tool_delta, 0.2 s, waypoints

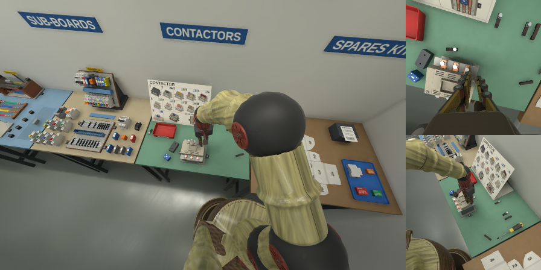R 4 800 381, 0 100 0, 99 0 16, 15. Camera 933, 0 88 47, 100 0 0

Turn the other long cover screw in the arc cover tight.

R499496500500500437500
